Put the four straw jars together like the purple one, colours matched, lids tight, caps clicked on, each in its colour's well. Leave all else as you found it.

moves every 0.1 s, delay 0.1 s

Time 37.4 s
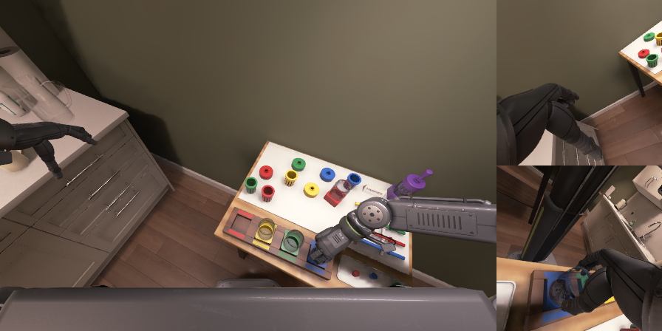C555 R557653277500600501413500451055t513504604i520571605m505571605r492535547l482535543e624563262 L402586314500600500475499403081t513510603i518411604m503410605r489410602l476412586e373563224 E500555

R505453507500504500500t499496500m500506500r500499505l500499503
R512452520500507500500l501498503
R520459535500509500500r500500502l501500504
R527476550500511500500r500500502
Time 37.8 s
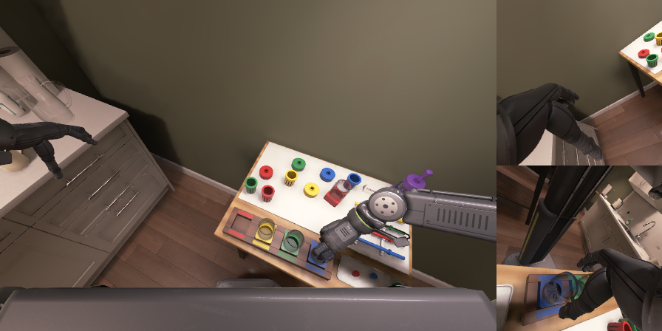C555 R558641280500600501411501454072t512497604i520581605m505581605r492534552l482533547e627558255 L402586314500600500475500403081t513510603i518411604m503410605r489410602l476412586e373563224 E500555

R532492559500512500500
R534505564500512501500r500500502l500500501
R535511565500513500500e491503529
R535514565500513500500r500500501e489504532
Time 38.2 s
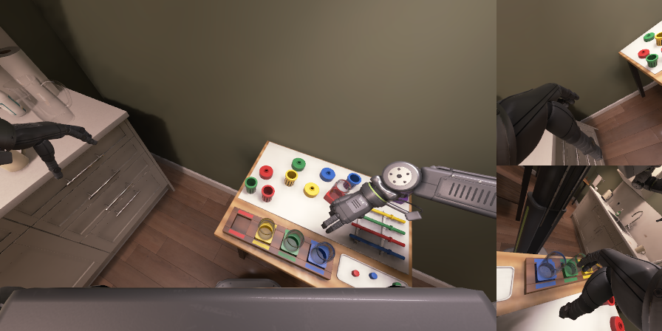C555 R567636296500600500406500465072t512497604i520581605m505581605r492534554l482533550e627556256 L402586314500600500475500403081t513510603i518411604m503410605r489410602l476412586e373563224 E500555

R535514564501513500500e486506536
R535515564501512500500e484508536
R534514563501510500500e481511537
R529513554501508499500e480512536
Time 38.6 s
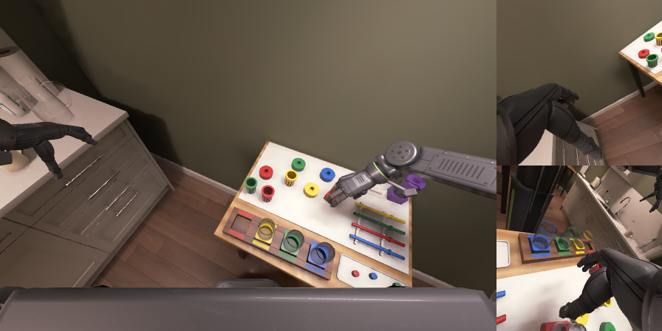C555 R577640316499600499402499478072t512497604i520581605m505581605r492534555l482533550e623558266 L402586314500600500475500403081t513510603i518411604m503410605r489410602l476412586e373563224 E500555

R523510543
R514507526
R507503513
R503501504
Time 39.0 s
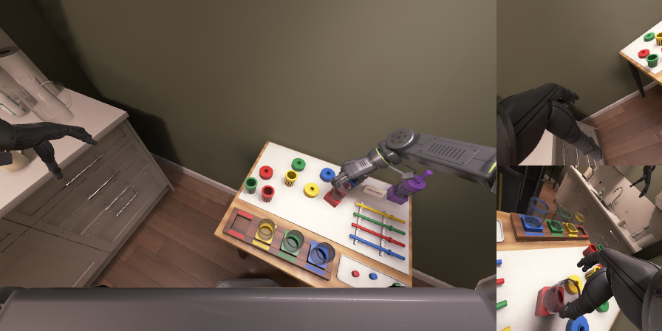C555 R585644331499600499401499484072t512497604i520581605m505581605r492534555l482533550e618562276 L402586314500600500475499403081t513510603i518411604m503410605r489410602l476412586e373563224 E500555

hold
hold
hold
hold
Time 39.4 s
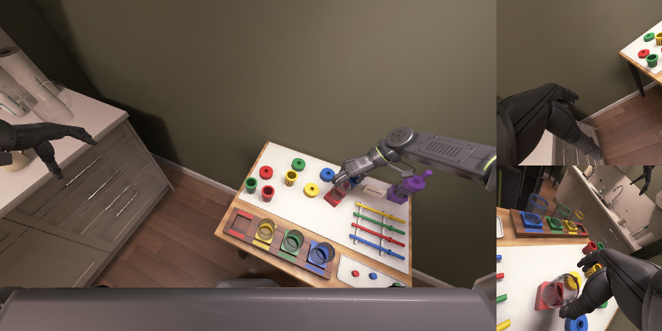C555 R586645333500600500401500485072t512497604i520581605m505581605r492534555l482533550e617562277 L402586314500600500475500403081t513510603i518411604m503410605r489410602l476412586e373563224 E500555

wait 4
R499508498t500507500i500495500m500495500
R499517498500501500500
R499524498t500507500i500495500m500495500
R499525499t500507500i500495500m500495500
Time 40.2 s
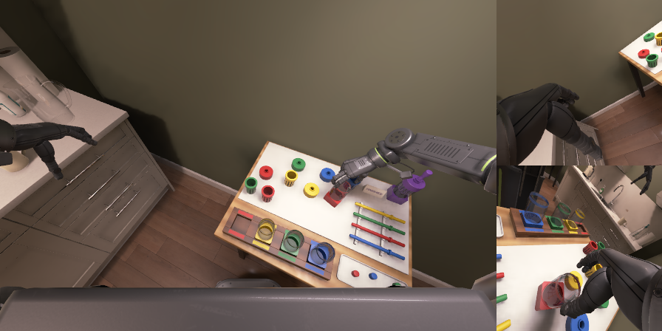C555 R586646332500600500401500485067t512500604i520579605m505579605r492534555l482533550e616563277 L402586314500600500475500403081t513510603i518411604m503410605r489410602l476412586e373563224 E500555

R500522499t500507500i500495500m500495500
R500517499t500506500i500495500m500495500
R500511498t500505500i500495500m500495500
Rt500500501i500499500m501500500
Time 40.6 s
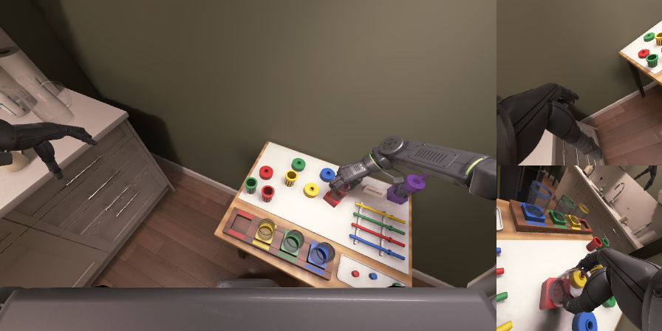C555 R585654332500600500401500486052t512508604i520572605m505573605r492534555l482533550e614567279 L402586314500600500475499403081t513510603i518411604m503410605r489410602l476412586e373563224 E500555

Rt501514499i499494500m500494499r500500499l500500499
Rt502529495i499487499m500487498r500500497l500500498
Rt503539488i498481497m499481495l501500498
Rt503537489l501500498
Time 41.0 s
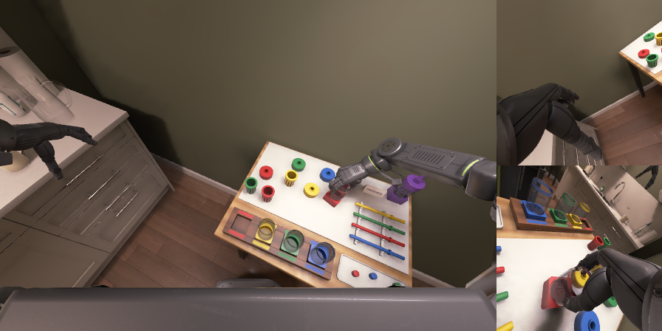C555 R586655332500600500401500486050t513509605i520571605m505572605r492534555l482533550e614568279 L402586314500600500475500403081t513510603i518411604m503410605r489410602l476412586e373563224 E500555

Rt503538488i498480497m500480495r500500498l501500498
Rr500500498
Rr500500498l500500498
Rr500500498l500500498
R500498499
R498488499500499500500r500500498l500500498
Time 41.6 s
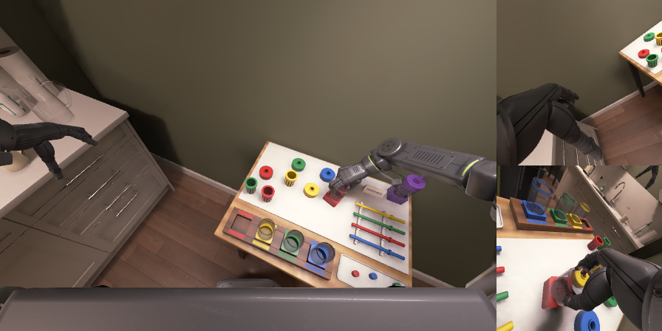C555 R586655332500600500401500486047t513511605i521570605m505571605r492534550l482533546e614568279 L402586314500600500475500403081t513510603i518411604m503410605r489410602l476412586e373563224 E500555

R494477497
R478468493500497501500e509480494
R460466487500496500500e508480495
R444468482500494500500r499501499l500501499e505481498
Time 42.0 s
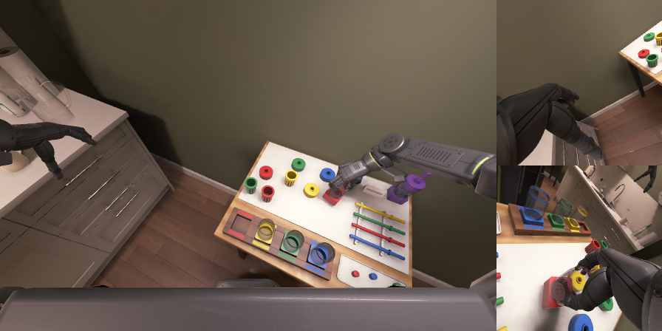C555 R582649331500600500401500484047t512511605i521570605m506571605r492534548l482533544e616565278 L402586314500600500475499403081t513510603i518411604m503410605r489410602l476412586e373563224 E500555

R437470479500493500500e501484503
R434472479500493501500e497486508
R433473478500492501500e493487513
R432473478500492501500r500501499l500501500
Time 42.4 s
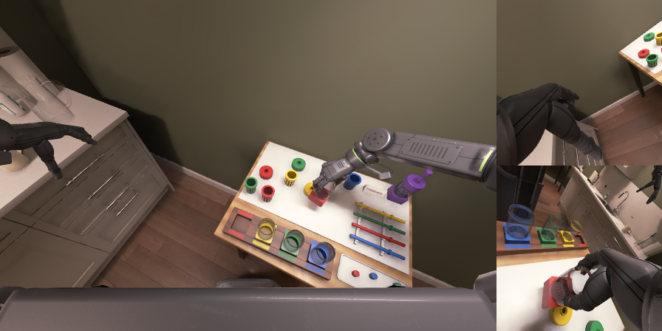C555 R566640326501600500402501478047t512511605i521570605m506571605r491535548l482534543e617559278 L402586314500600500475499403081t513510603i518411604m503410605r489410602l476412586e373563224 E500555

R432473478500491501500
R433472478500491501500
R433472478500491501500e476490529
R433473478499491501500e472487532
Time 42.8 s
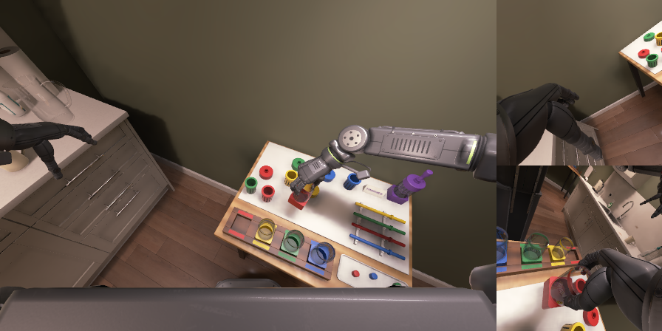C555 R545632320500600501405500469047t512511605i521570605m506571605r491535547l482535543e613556283 L402586314500600500475499403081t513510603i518411604m503410605r489410602l476412586e373563224 E500555

R433473478500491501500
R433474478500491501500
R433474478500491500500
R433479478500491500500e452490535
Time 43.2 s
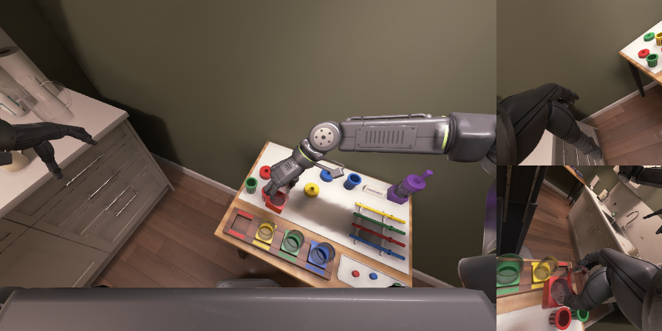C555 R521623313500600500409500459047t512511605i521570605m506571605r491535547l482535543e604552293 L402586314500600499475499403081t513510603i518411604m503410605r489410602l476412586e373563224 E500555

R433488478500491500500e446493535
R439509480500492501500e445504531
R448530483500492501500e449519525
R465551487500493501500e458532517
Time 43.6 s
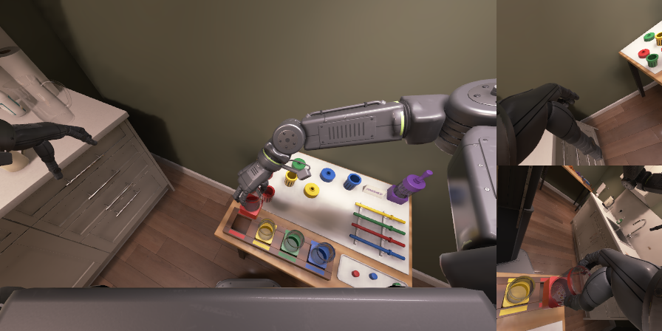C555 R501621307501600500413501451047t512511605i521570605m506571605r491535547l482535543e589549304 L402586314500600500475499403081t513510603i518411604m503410605r489410602l476412586e373563224 E500555

R480561492500494501500e469541509
R492560495500496501500e479540503
R498551497500497501500e485535500
R501533498
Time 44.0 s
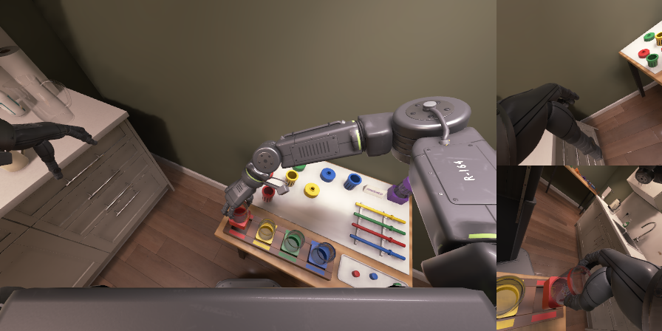C555 R494639304500600499416500445047t512511605i521570605m506571605r491535547l482535543e578560308 L403586314500600500475499403081t513510603i518411604m503410605r489410602l476412586e373563224 E500555

hold
R501506499
hold
hold
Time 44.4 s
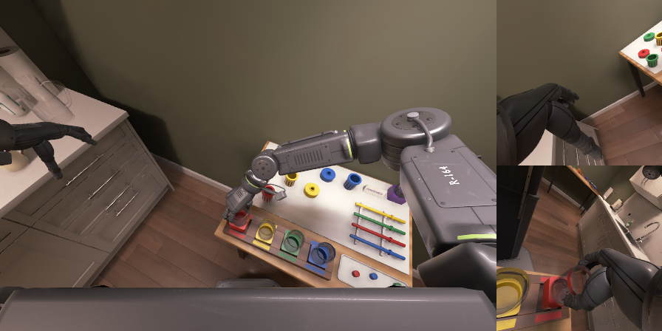C555 R494645304500600500417500444047t512511605i521570605m506571605r491535547l482535543e575565308 L402586314500600500475500403081t513510603i518411604m503410605r489410602l476412586e373563224 E500555

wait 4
R502499499
hold
Rt505538487m499480496r500501500
hold
hold
R502503499501502500500
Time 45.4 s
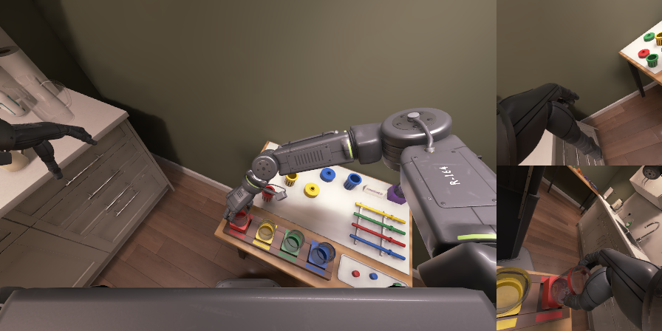C555 R494645304500600500417500444047t514511605i521570605m505571605r491536547l482535543e576565308 L403586314500600500475500403081t513510603i518411604m503410605r489410602l476412586e373563224 E500555

R503507500501503499500
R503513500
R503518500500502500500t502537488
R502520499
